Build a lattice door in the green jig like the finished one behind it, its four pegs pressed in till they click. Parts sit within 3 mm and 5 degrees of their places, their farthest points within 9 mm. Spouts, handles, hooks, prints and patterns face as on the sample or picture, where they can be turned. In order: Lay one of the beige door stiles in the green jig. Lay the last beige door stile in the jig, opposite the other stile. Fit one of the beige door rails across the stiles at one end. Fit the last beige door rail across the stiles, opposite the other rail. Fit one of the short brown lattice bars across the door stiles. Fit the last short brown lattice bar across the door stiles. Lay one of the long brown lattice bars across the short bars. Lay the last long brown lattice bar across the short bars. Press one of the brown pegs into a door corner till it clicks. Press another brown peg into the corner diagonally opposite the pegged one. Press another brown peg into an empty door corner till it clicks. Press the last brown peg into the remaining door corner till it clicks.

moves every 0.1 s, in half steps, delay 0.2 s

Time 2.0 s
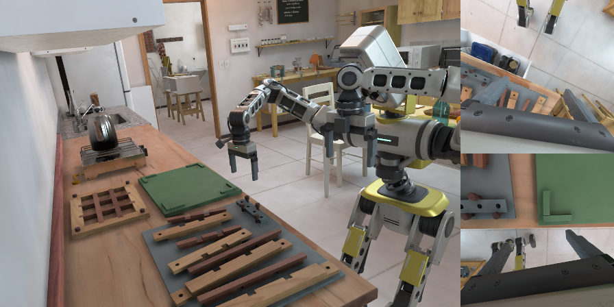C519 R502620535500600500437500578110e536552597 L571583455500600500563500422110e638540429

hold
R500496500 L500496500
R500484500e500484500 L500484500e500484500
R500468500e500466500 L500468500e500466500
R500456500e500456500 L500456500e500456500
R500448500e502454501 L500448500e499456502
R500448500e502456501 L500450500e499456502
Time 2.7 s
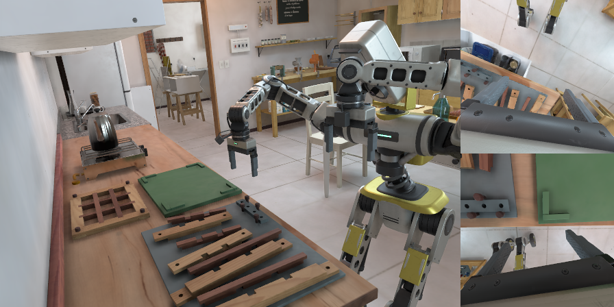C519 R502613535500600500437500578110e536546597 L571576455500600500563500422110e638534430

R500456500e500458500 L500456500e500458500
R500460500e500458500 L500458500e500458500
R500460500e500458500 L500458500e500458500
R500460500e500458500 L500460500e500458500
R500460500e500458500 L500460500e500458500
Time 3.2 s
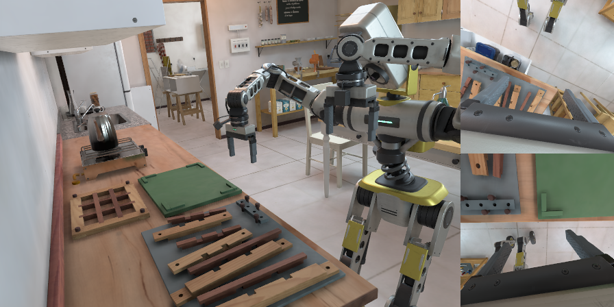C519 R502600535500600500437500578110e536534597 L572564455500600500563500422110e638522430

R500462500e500460500 L500462500e500460500
R500470500e498464499 L500470500e501462498
R500484500e498476499 L500484500e501476496
hold
hold
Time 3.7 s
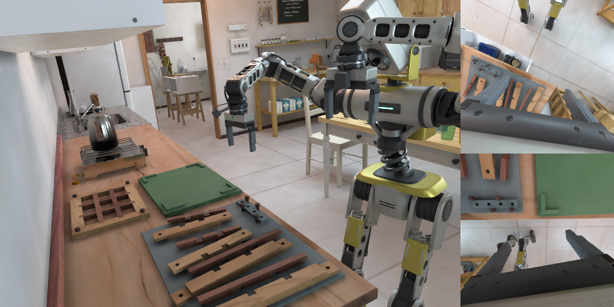C519 R502592535500600500437500578110e536525597 L572555455500600500563500422110e638512430

hold
hold
hold
L500500500 B500500497
B500500491
B500500483
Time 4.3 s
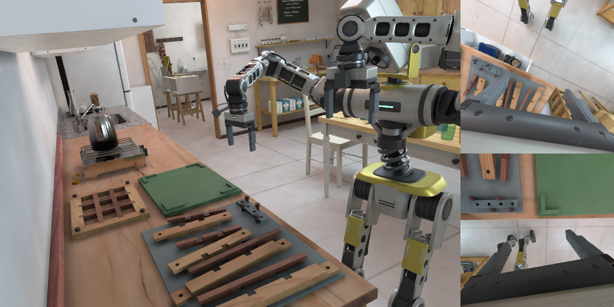C519 R502592535500600500437500578110e536525597 L571555456500600500563500422110e638512430

B500500475
B500500467
R501500502 B500500460
L498500501 B500500453
R500500502 B500500446
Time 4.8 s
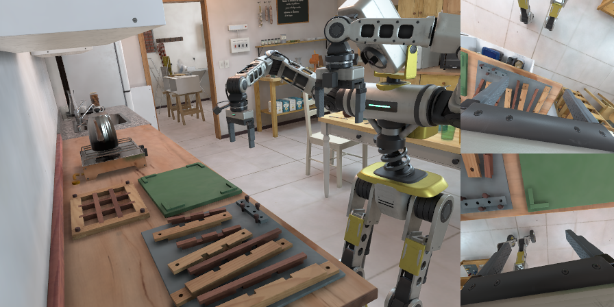C519 R503592549500600500446500584110e544525608 L564555463500600500554500416110e627512430

B500500440
B500500435
B500500430
B500500426
R500500502 B500500423
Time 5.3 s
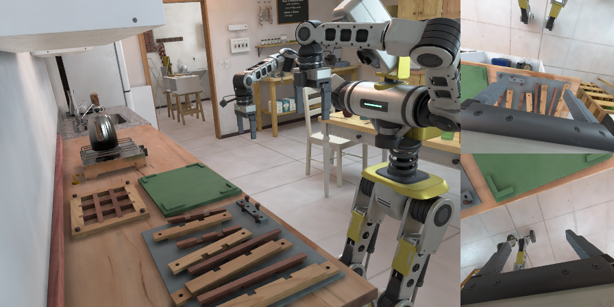C519 R510592577500600500464500593110e559525623 L551555480500600500536500407110e609512434

B500500420
B500500418
B500500418
B500500418
B500500418
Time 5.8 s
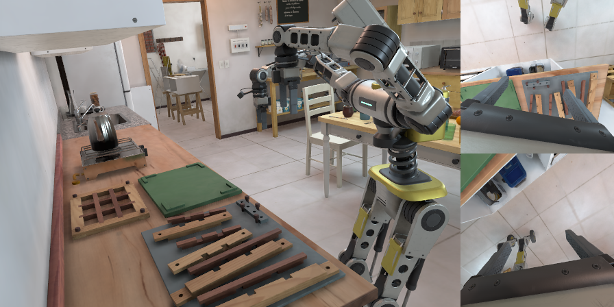C519 R532592617500600500497500600110e597525646 L539555511500600500504500400110e577512451

B500500419
B500500422
B500500425
B500500429
B500500434
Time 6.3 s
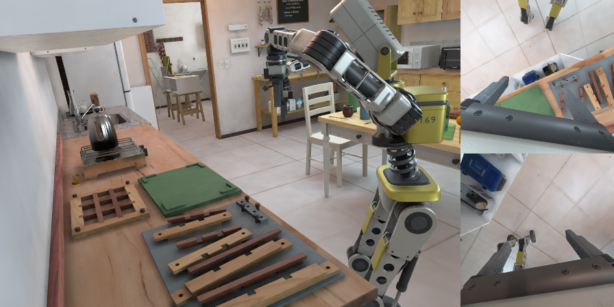C519 R562592645500600500527500596110e633525653 L538555542500600500473500404110e556512473

B500500439
B500500444
R499500499 B500500451
B500500458
B500500465
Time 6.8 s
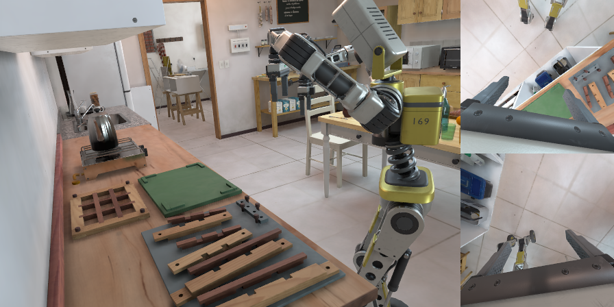C519 R590592659500600500548500588110e661525651 L543555564500600500453500412110e545512493

B500500472
R498500499 B500500481
L500500497 B500500489
B502500496
B509500500
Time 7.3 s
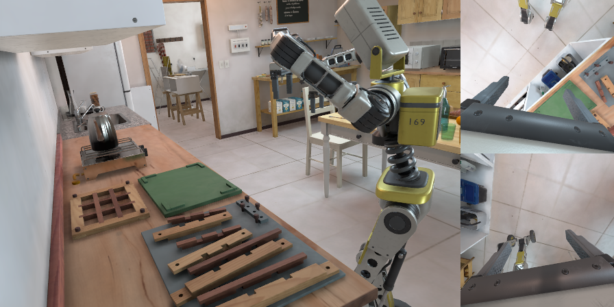C519 R602592663500600500556500583110e672525648 L547555573500600500444500417110e542512502

B522500501
R496502502 B537500500
B548500500
B556500501
B560500501
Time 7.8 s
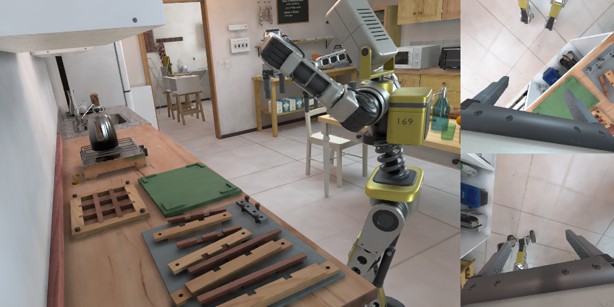C519 R593592669500600500556500583110e664525653 L537555579500600500444500417110e534512506

B561500501
B558500501
B551500500
B541500500
B529500500
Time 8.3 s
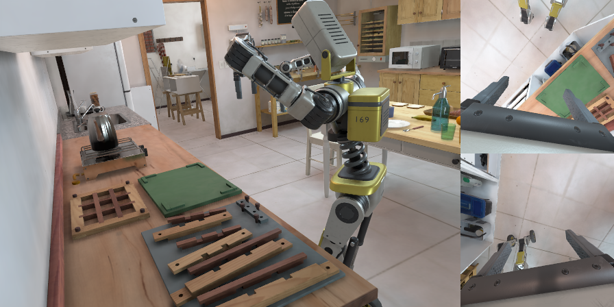C519 R563592689500600500555500583110e633525674 L508555598501600500445500417110e503512527

B515500501
B506500504
B507500516
B514501532
R494502501 L493502500 B523501548
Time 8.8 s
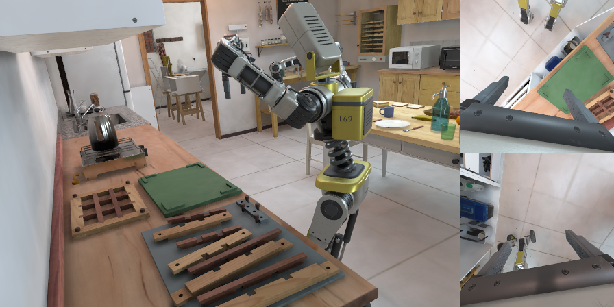C519 R553592693500600500554500584110e622525680 L500555601500600500446500416110e496512530

R493502499 B530501559
R496500499 B533502566
B533502567
B531502564
B528501557
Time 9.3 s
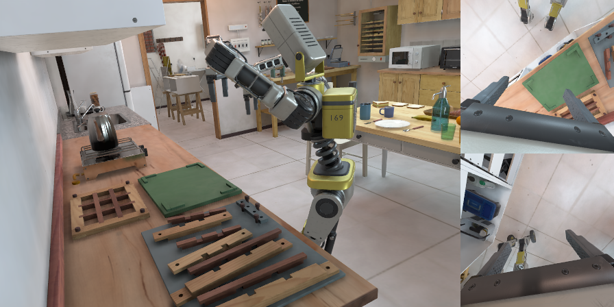C519 R511592688500600500534500594110e582525690 L479555587500600500466500406110e492512516

B522501545
B514501530
B506500513
R506498501 L504498502
hold
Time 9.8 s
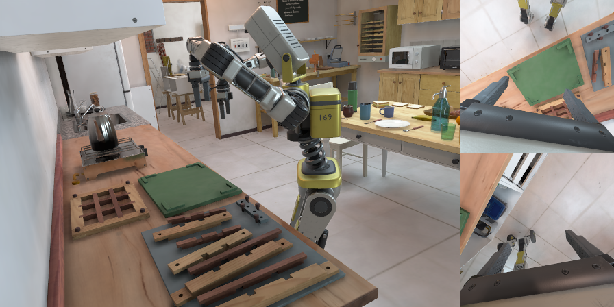C519 R484592679500600500520500598110e554524692 L467555574500600500480501402110e490512507

hold
hold
E501500
E515502
E542507
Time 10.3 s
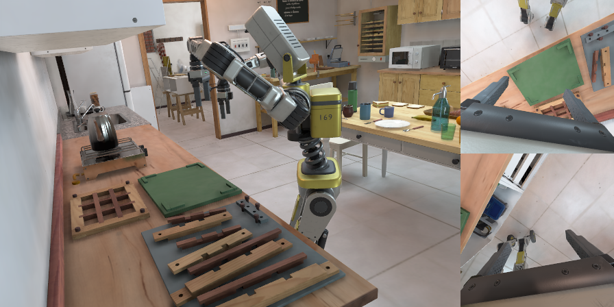C519 R485592679500600500520500598110e555525692 L468555575500600500480500402110e490512507

E576513
E607518
E628521
E635522
E627520
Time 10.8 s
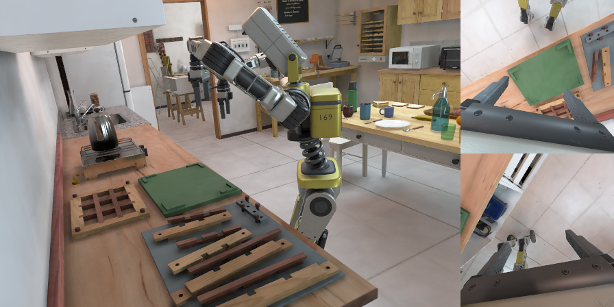C519 R485592679500600500520500598110e555525692 L468555575500600500480500402110e490512507

E604517
E570511
hold
hold
hold
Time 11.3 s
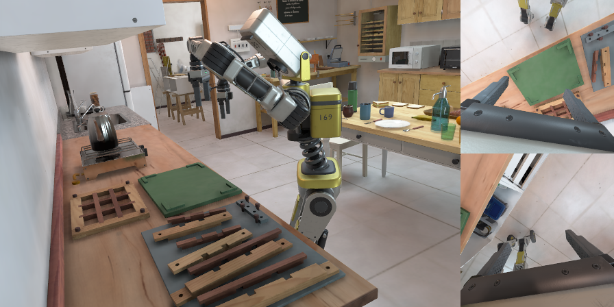C519 R485592679500600500520500598110e555525692 L468555575500600500480500402110e490512507

hold
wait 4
R503500503
R505498509497502501500
R508496512497504503500
R509496515494506504500e523506507
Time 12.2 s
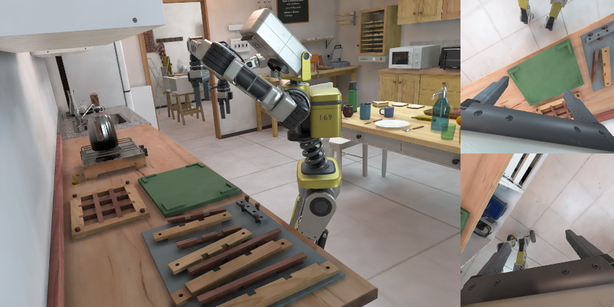C519 R485592680500600500520500598110e555525692 L468555575500600500480500402110e490512507

R512498518493506506500e527506507
R515498521491506507500e533512509
R517498522488506508500e538520514
R518500520488508508500e540524514
R518502518485508509500e542528513
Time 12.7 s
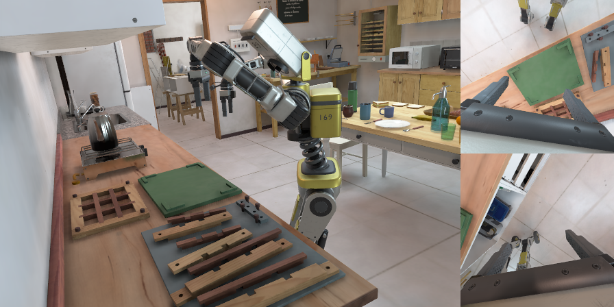C519 R488591685495600493525508596110e564529696 L468555575500600500480500402110e490512507

R517506516483506510500e542536513
R513510510481504514500e541546515
R510514502479502515500e537554515
R507516494477500514500e531556513
R500518485474498515500e523562512
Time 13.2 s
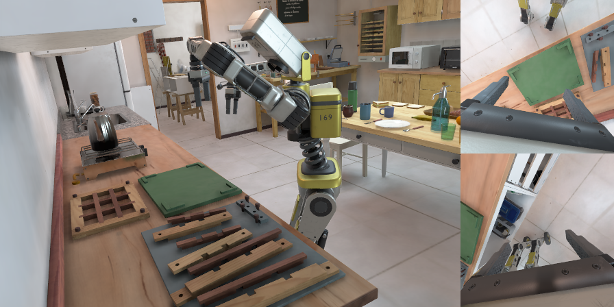C519 R493592689483596478528527592110e575540700 L468555575500600500480500402110e490512507

R492520473473494517500e515568511
R486520462473490517500e505572509
R479518452473486517500e493572506
R473516445475482518500e482572506
R473520445482476516500e473566502
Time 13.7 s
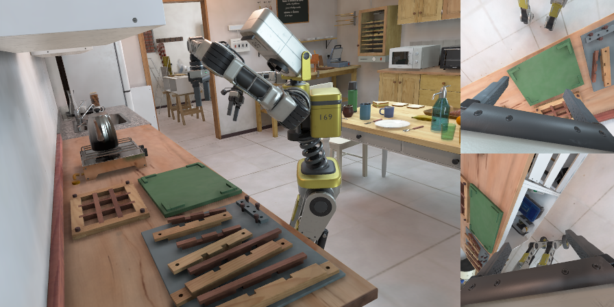C519 R491598682471584454517552583110e578559702 L468555575500600500480500402110e490512507

R474524448492472514500e463556500
R476528453502468512500e453546498
R476530453506464511500e450538496
R474528448508460512500e444530494
R472522447512460514500e438524492
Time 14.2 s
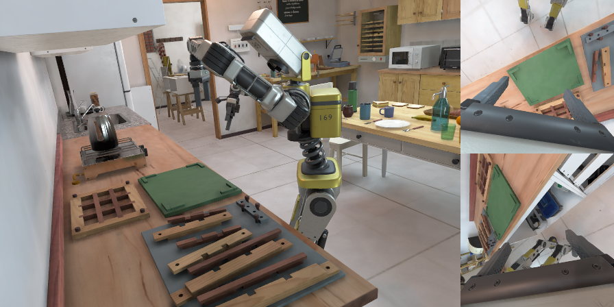C519 R484604667475575439488560579110e568573702 L468555575500600500480500402110e490512507

R473516445514458512500e437512491
R475512446517458511500e433502489
R475508451519456512500e434494488
R475506455521458511500e434486486
R477502462523460512500e435478484
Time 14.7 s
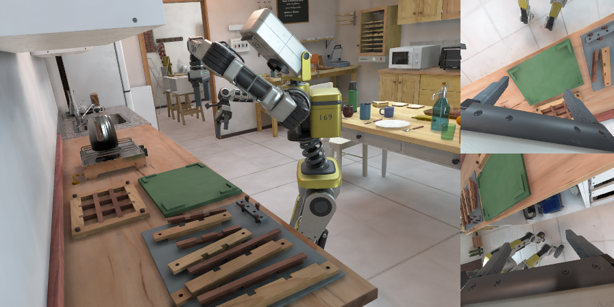C519 R477609653490581442451547574110e550576699 L468555575500600500480500402110e490512507

R477498467526460511500e440470484
R478496474527462509500e443470481
R480492481527464509500e451464482
R484492487527468509500e459458483
R483490493527470509500e464460483
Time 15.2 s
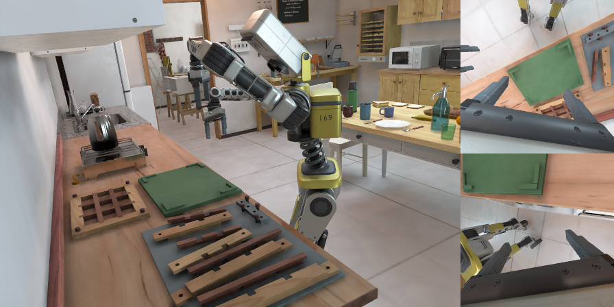C519 R470609644501592461422526557110e533568694 L468555575500600500480500402110e490512508

R484488498526474506500e465462481
R485486500526478506500e473464482
R486486503524480506500e478466484
R490488504520482504500e482472486
R491488505516486502500e486474488
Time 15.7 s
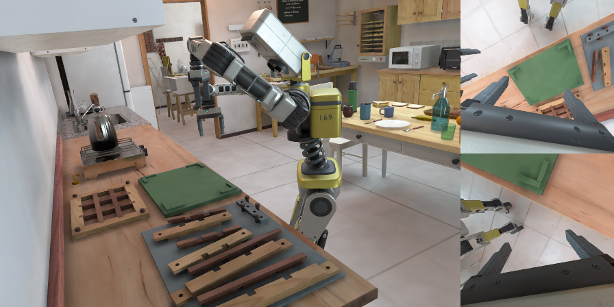C519 R466606642502598483409509541110e526559690 L468555575500600500480500402110e490512507

R491490505514488502500e488476488
R493492506512492503500e489478489
R495494502507496503500
R497496501504498502500
hold
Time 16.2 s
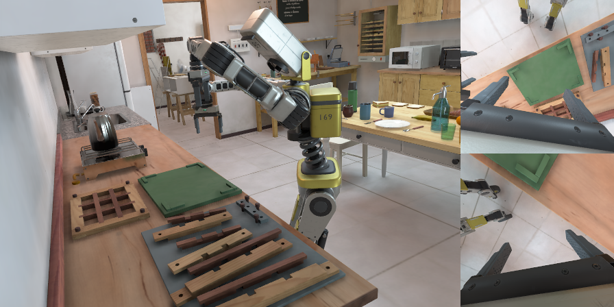C519 R464603644500600499404500529110e522552686 L468555575500600500480500402110e490512507

hold
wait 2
L495500496503496499500
L488502488503490497500
L478506480507484494500e490518478
L470508472509476493500e485528468
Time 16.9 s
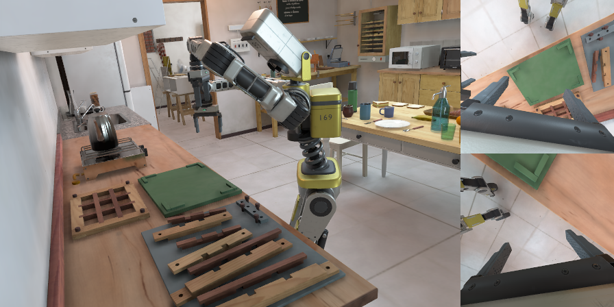C519 R463603644500600500404500529110e522552686 L468555575500600501481501402110e490512507

L465512464510470491500e486534460
L459516453511464489500e487538453
L454522444512458488500e488546445
L450530432512452486500e493552439
L447538419511446483500e499560435
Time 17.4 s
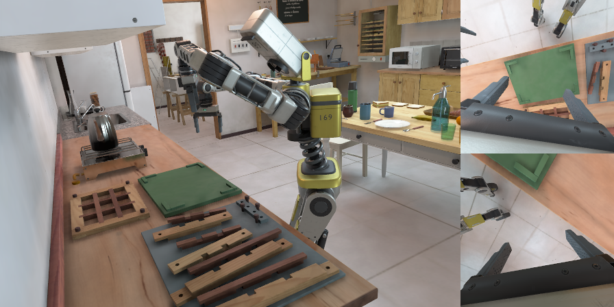C519 R463603644500600500404500529110e522552686 L458558565507599512510511401110e486522495

L448546407510440480500e505564431
L451556393509434478500e513568427
L459566379508428475500e523570425
L469576366504424474500e533570425
L480582355501422472500e549568425
